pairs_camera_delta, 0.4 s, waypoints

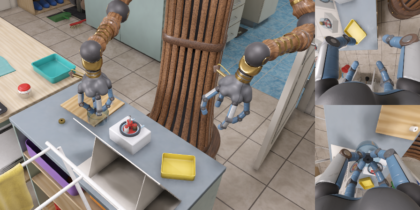R -256 17 1351, -5 76 65, 94 -19 28, 27, tips 0 -22 179, 25 0 178, 0 25 179, -23 0 178. L 240 39 1222, -32 73 60, 6 -62 78, 110, tips 0 70 179, 59 0 179, 0 -59 179, -59 0 179. Camera 1069, 5 -76 -64

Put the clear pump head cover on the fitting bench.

R: position x=-72 y=+40 z=+43 rotation rx=-0.4 ry=+2.4 rz=+2.7 grip=-15 thumb thumb_x=+0 thumb_y=+12 thumb_z=-7 index index_x=-17 index_y=+0 index_z=-9 middle middle_x=+0 middle_y=-18 middle_z=-9 ring ring_x=+18 ring_y=+0 ring_z=-10 | L: position x=+0 y=+0 z=+0 grip=-37 thumb thumb_x=+0 thumb_y=-20 thumb_z=+0 index index_x=-20 index_y=+0 index_z=+0 middle middle_x=+0 middle_y=+20 middle_z=+0 ring ring_x=+20 ring_y=+0 ring_z=+0
